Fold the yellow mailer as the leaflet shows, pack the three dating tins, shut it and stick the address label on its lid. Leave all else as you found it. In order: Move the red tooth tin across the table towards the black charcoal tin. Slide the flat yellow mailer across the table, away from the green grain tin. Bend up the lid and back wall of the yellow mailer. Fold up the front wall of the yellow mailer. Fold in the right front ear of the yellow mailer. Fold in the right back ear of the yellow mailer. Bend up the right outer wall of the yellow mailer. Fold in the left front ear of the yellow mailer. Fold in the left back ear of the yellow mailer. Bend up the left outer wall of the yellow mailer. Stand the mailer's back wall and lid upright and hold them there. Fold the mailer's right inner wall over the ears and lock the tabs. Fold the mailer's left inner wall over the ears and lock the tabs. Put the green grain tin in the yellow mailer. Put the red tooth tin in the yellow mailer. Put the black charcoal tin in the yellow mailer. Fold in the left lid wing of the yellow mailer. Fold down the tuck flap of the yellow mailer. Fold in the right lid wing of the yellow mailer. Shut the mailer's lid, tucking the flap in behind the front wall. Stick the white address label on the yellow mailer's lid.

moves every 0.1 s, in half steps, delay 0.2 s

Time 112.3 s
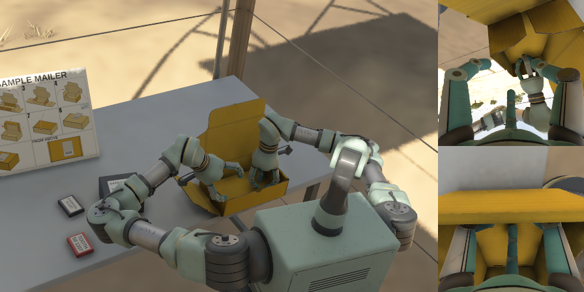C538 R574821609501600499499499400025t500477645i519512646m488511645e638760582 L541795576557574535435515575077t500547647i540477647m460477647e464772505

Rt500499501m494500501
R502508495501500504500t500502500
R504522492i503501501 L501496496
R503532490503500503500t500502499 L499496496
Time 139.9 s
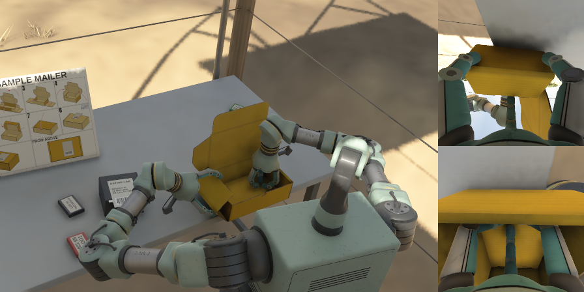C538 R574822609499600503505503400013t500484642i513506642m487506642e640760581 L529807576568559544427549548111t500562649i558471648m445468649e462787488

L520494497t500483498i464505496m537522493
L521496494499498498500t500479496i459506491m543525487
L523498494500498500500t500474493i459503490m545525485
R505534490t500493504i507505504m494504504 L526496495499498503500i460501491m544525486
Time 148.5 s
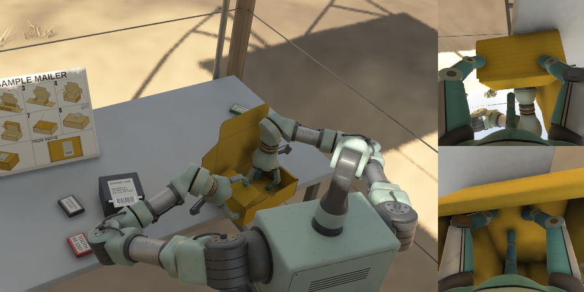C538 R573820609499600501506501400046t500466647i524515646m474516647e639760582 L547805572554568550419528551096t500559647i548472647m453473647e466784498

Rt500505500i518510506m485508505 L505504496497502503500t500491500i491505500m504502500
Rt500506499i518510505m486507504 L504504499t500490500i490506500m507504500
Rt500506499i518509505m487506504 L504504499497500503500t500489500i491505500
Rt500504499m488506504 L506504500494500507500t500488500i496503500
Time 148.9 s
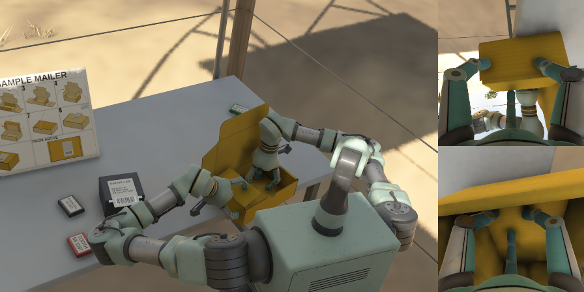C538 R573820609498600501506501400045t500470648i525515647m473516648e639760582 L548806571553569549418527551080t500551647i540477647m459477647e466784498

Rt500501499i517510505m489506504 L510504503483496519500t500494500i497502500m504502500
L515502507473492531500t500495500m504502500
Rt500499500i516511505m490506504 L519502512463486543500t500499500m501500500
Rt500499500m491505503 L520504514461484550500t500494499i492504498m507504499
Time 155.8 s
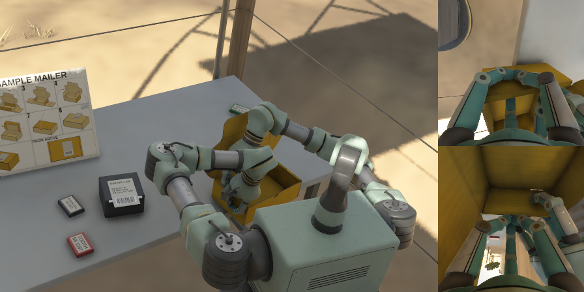C538 R544800581467589469526478406000t500493648i505504648m492504648e629764581 L550813569482597519407478528004t500510643i505501641m489492645e495747536

R499498498t500529479i466479467m533481469
R497498497t500528480
L499498496
Rt500522484i473483475m527485477
Rt500516489i480487483m520489485
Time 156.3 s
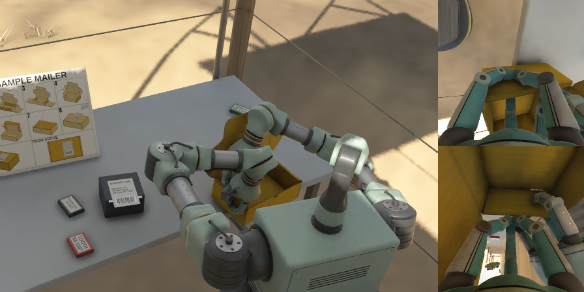C538 R543800581467589469526478406000t500495646i503504647m494503646e629764581 L550813570482597519407478528004t500510643i505501641m489492645e495747536

Rt500509494i487492491m512493492 Lt500483489i477509482m527517477
Rt500502498i496497497m503498497 L499496498t500488493i483505489m521514484
Ri496498498m502498498
Rt500503498 L499498498t500491496i487503493m517511488
Rt500503498i496498497 L499502498t500494497i490501495m514510491
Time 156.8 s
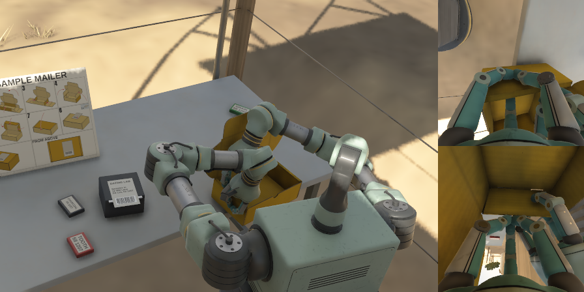C538 R543800581467589469526478406000t500493646i505504647m492503646e629764581 L550813569482597519407478528004t500510643i506501642m488492645e494747536

R499504498 L499506498t500495498i492500497m512508493
R501516497 L499508498t500496499i494499498m510507494
R501526497 L501508497t500497498i495498498m509507494
R501532497 Lt500498499i495498499m509506495
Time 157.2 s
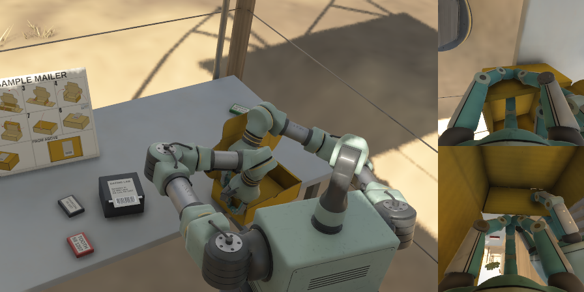C538 R543800581467589469526478406000t500492646i505505647m492503646e629764581 L550813569482597519407478528006t500511644i506501642m488492646e494748536

R501536497t500504498i494496497m506497497 L501502497
R501544496t500508496i489492493m511494493 Li495498498m509506494
R501546496t500509496i489490492m513493492 Lt500495498i493499498m511507494
Rt500508497i490489493 Lm512507493
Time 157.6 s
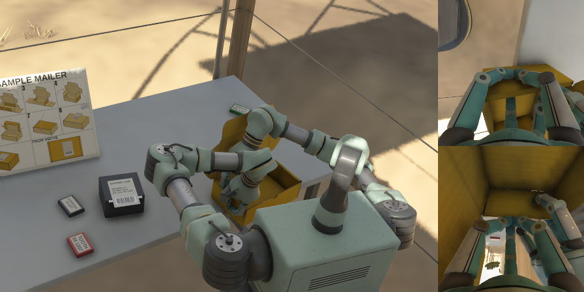C538 R543802581466589470526479406000t500495644i503507646m491504646e629765580 L550814569482597519407477528006t500512645i506501643m487492646e494748536

hold
Rt500505499i493487495m514494493 Lm511507494
R500534489
hold
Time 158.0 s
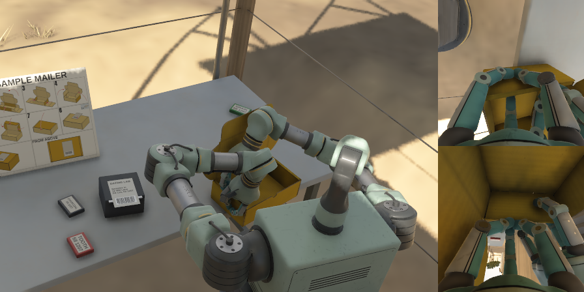C538 R543804582465589470526479406000t500499642i499510644m490503646e629766580 L550814569482597519407477528006t500512645i506502643m487492646e494749536

Rt500503500i495484496
Rt500500502i499486499m512497496
R501530491499498496500
hold
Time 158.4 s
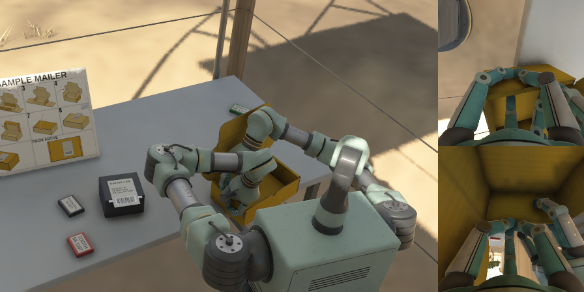C538 R543804581465589470526478406000t500500643i495511644m489502647e629767580 L549814569482597518407477528007t500512645i506502643m487493646e494749536

hold
hold
R501522491i501487498m513498494 Lt500488494i486503492m518511489
R501516491 Lt500480488i476508482m528516478
R499508492 Lt500477485i473510478m532518474
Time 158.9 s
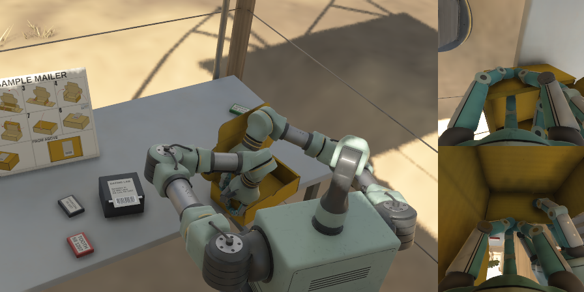C538 R543804581465588469527478406000t500500644i495510644m488502648e629767580 L549814569482597519407477528007t500512645i506502643m487493646e494749536

R499498492 Lt500477485i473510478
R499484492 Lm532519474
R499468492
R503452497t500503499m513498494
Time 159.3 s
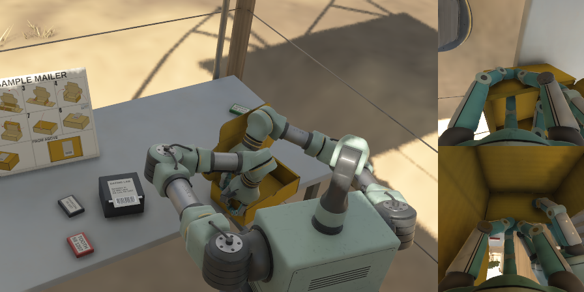C538 R543804581466589469527478406000t500499644i495510645m488501648e629766580 L550814569482597518407478528004t500511644i505502642m488493646e494749536

R515440505502500499500t500504498i497491496m512497494
R552448519506504500500t500500499i501493497m508499495 Lm532519473
R588462532510506498500t500497500i505496499m506501497
R615476541515508499500t500486501i516502501m496506499
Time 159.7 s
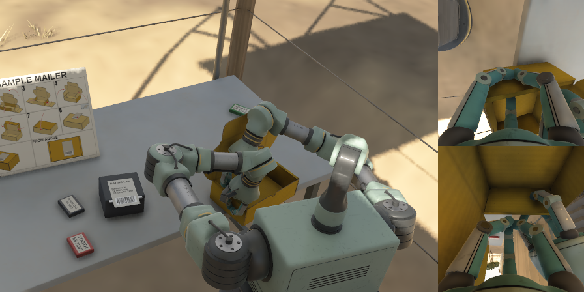C538 R544798581467589469527478406000t500497645i497509645m489500648e629762581 L550814569482597519407478528004t500510644i505502642m488493646e494748536

R627482545516508498500t500493501i510498502m501503499 L499498498
R631484544516510498500t500488501i514502502m494507500e619488488 L489496500500502500500
R631484533518510498500t500496500i507500501m498505500e621488481 L473496501
R627484498518510498500t500489500i512505500m491508500e622496473 L449494506500504500500
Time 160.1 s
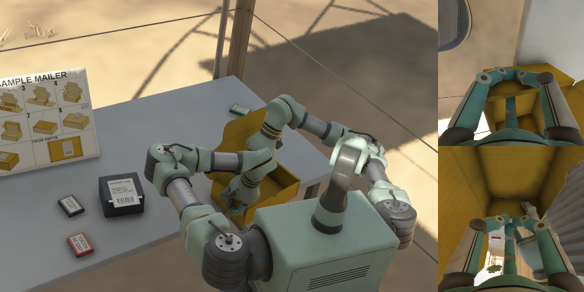C538 R558794587466591476523483404008t500487646i508508646m488504646e643759581 L550814569482597519407478528004t500510644i505502642m488492646e494748536

R622486462518510498500t500483500i516508500m486510500 L429496509500506500500
R618484432518510498500t500481500i517510500m483510500 L414496510500508500500t500483490i479507485m526516480
R616486415516510498500t500487500 L406498511500508500500t500485492i481505488m522515484
R614486409516510498500 L402498512500508500500
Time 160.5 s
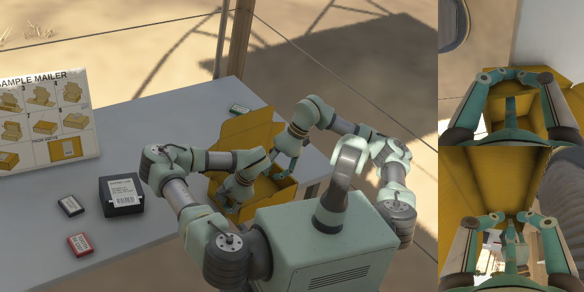C538 R578792590466593487518493402031t500475646i520512646m480512646e663757578 L544814571483597519407478529004t500510644i505502642m489492646e490748533

R616486409516510498500 L401498515i481505487
R616486411516508498500 L399498516501506502500t500485491
R610488415515508499500 L401498515501506502500i480505487m521517484
R580490434511506500500 L409496512501506502500
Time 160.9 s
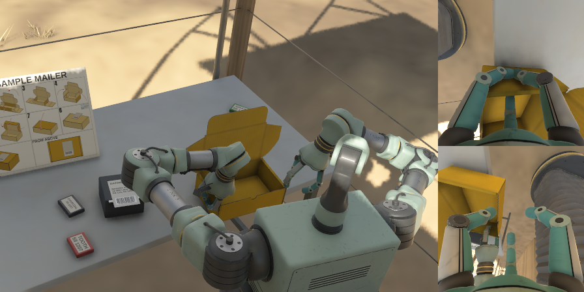C538 R596790577466594498512502401058t500463646i532519647m468518646e682757569 L530814573484597520408478533005t500511645i506502643m489491646e479747526

L417498511500506500500t500482489i477507483m524519480
L429498509500506500500t500480487i475508480m527520477
R504498494 L440500509t500485491i480505487m521517484
R501498497499500498500 L457500505m520517484
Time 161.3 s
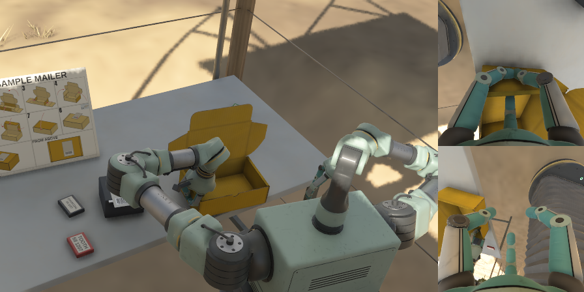C538 R610788567465594506508509401059t500462646i532519647m468519646e697754558 L516814575484597520410477536004t500511645i506502642m490491646e471747520

L477500502500502500500i480504487
hold
Lm520518484
hold
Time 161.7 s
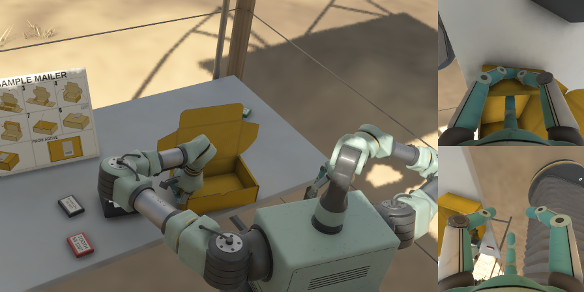C538 R611789567466594506508509401059t500462646i532519647m468519646e698753558 L508814577485597521410478538005t500511645i506503642m490491646e467747516

R497498499 Li479504486
Lt500488494i485505491m516513489
Lt500496498i494501497m506505497
Lt500501500i501500500m499500500
Lt500502500i502499500m498499500
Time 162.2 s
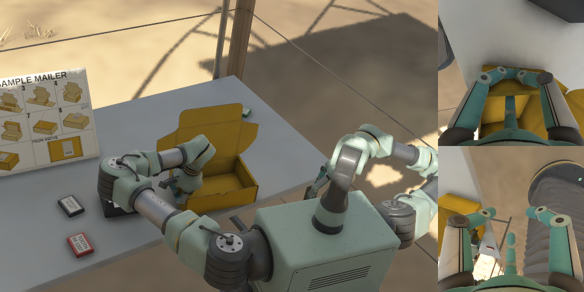C538 R611789567466594506508509401059t500462646i532519647m468519646e698753558 L508814577485597521410478539005t500511645i506503643m489491646e467747516

Lt500502499i502498500m497499499
Lt500503499i503497500m497499499
Lt500501499
Li502497500m498499500
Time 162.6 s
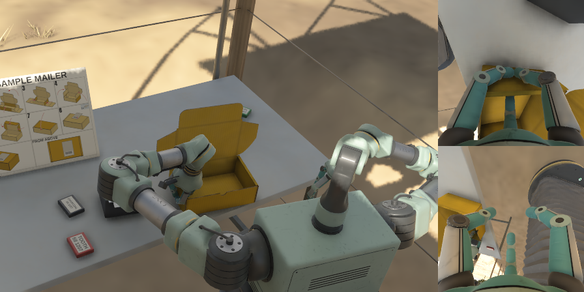C538 R611789567466594506508509401059t500462646i532519647m468519646e697753558 L508814577485597521410478539011t500514645i509502643m487489646e467747516

Lt500504501i507494502m496498501
Lt500508502i510491503m494498501
Lt500509502i510490503m494499501
hold
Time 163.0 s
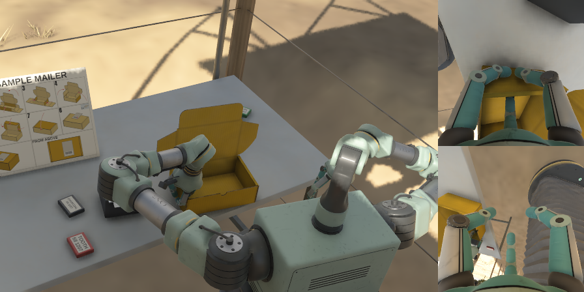C538 R611789567466594506508509401059t500462646i532519647m468519646e697753558 L508815577485597521410478538019t500517645i514497644m483488646e467747516

Li503495501
hold
Lt500501500i501498501m499500500
hold
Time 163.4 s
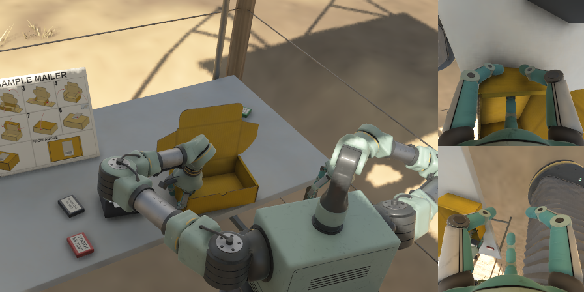C538 R611789567466594506508509401059t500462646i532519647m468519646e697753558 L508815577485597521410478538034t500525647i521488646m479487647e467747516

L501492496
L504470492
L506444487
L508422482
L513412476
L518412462
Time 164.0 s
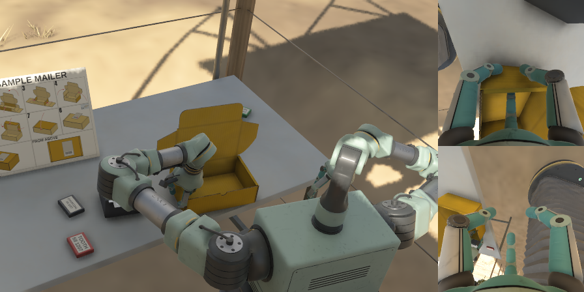C538 R611789567466594506508509401059t500462646i532519647m468519646e698753558 L508812576485597520410478538035t500526647i522487647m478487647e467745516

L524418449
L518440455
L510464469
hold
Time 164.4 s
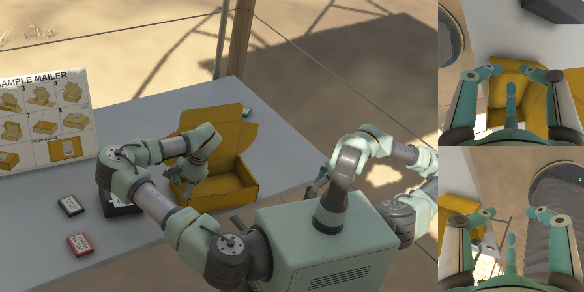C538 R611789567466594506508509401059t500462646i532519647m468519646e698753558 L511799572485597521410477538035t500526647i522487647m478487647e466736514

hold
hold
hold
R486460507495508498500t500496500i504502500m496502500 L488478468498504494500t500504500i503498500m497498500
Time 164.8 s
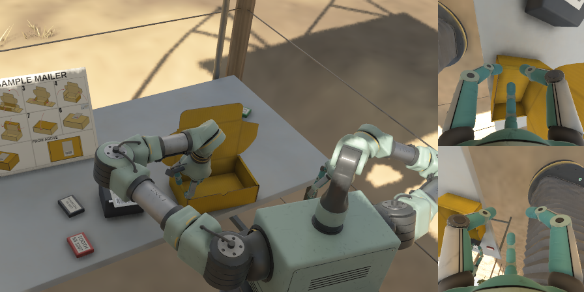C538 R611789567466594506508509401059t500462646i532519647m468519646e697753558 L512795568485597521410478538035t500526647i522487647m478487647e465734513

R471422519492516495500 L472462442493508488500
R456388531486524492500t500488500i511506500m489506500 L449454419491512480500t500511500i510494500m490494500
R449374536485526488500t500496500i504502500m497502500 L428458409488514479500t500503500i503498500m497498500
R446370539485528488500t500491500i508505500m492505500 L417462407489516476500t500509500i508495500m492495500
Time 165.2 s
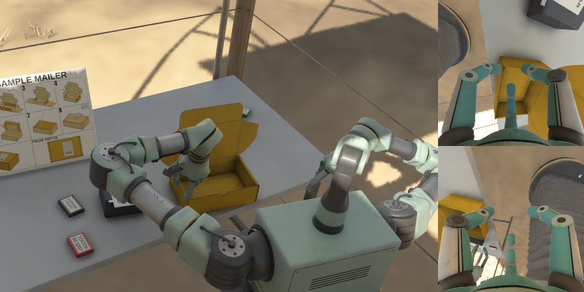C538 R609783569467594505504506400066t500459646i535521647m464520646e695752561 L510792564488597519411481541042t500529647i525486647m475486647e463733510

R449370540485528488500t500497500i503502500m497502500 L415464407489516476500t500503500i503498500m497498500
R451370541485528488500t500489500i510506500m490506500 L415464407489516476500t500511500i510495500m490494500
R456372544485530488500t500484500i515508500m485508500 L413466408489516476500t500502500i503499500m497498500
R459372545485530488500i513507500 L413466408489516476500t500509500i509495500m491495500
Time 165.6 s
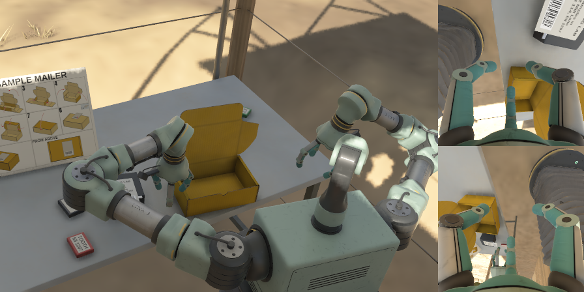C538 R601764575474596501489498401084t500450647i543525647m457525647e680741572 L498786550502599514413495549059t500538647i532481647m468481647e451732492

R463380543487528488500 L417468413492514477500t500515500i513492500m487493500
R474410533492520490500 L440474435494510483500t500522500i519489500m481489500
R485446518m499501500
L488492483i508495499
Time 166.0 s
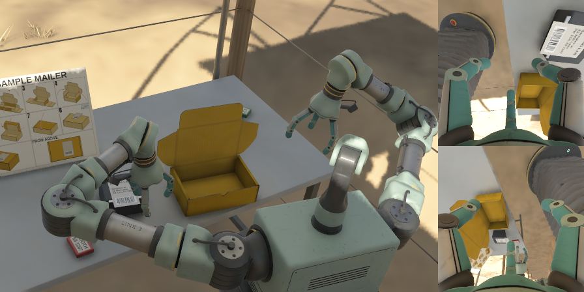C538 R595745582480598497474491404114t500435647i557532647m443532647e668725576 L485781536515599508417508556087t500552647i544474648m456475647e445733472

R503492501500502500500
R504498501
hold
hold
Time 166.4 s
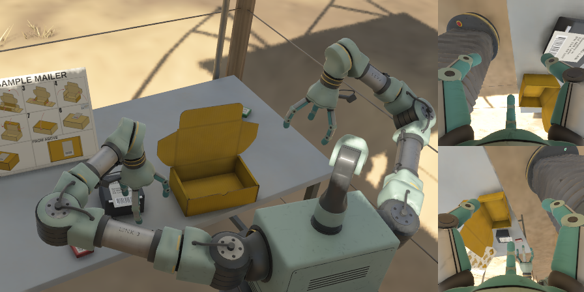C538 R593740584482598496470491405115t500435647i557533647m443533647e664719576 L482780533518598507418511557112t500564647i555468647m445468647e443733466

hold
B501499502
B502496509
B504490520
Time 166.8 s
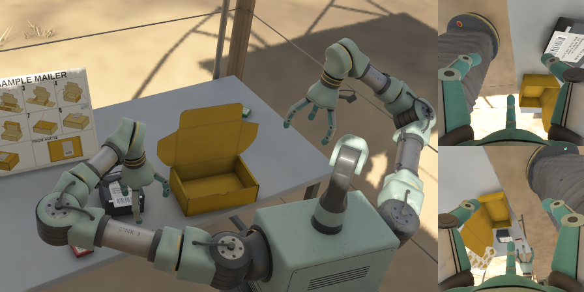C538 R593741584481598496470491405115t500435647i557533647m443533647e664719576 L482780533518598507418511557112t500564647i555468647m445468647e443733466

B507485531
B510480542
B512476551
B513471559
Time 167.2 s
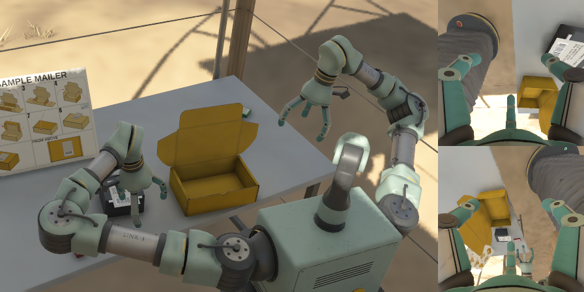C538 R589740587482598495477491403115t500435647i557533647m443533647e661719582 L481780529517598508415511551112t500564647i555468647m445468647e446733461

B515468566
B517465573
B519463578
B520462581
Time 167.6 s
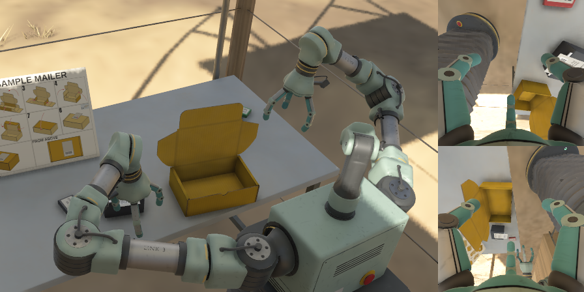C538 R576741595483598492494491401115t500435647i557533647m443533647e649719602 L480780520516598511407511535112t500564647i555468647m445468647e457733447

B521461583
B521461584
B520461583
B520462580
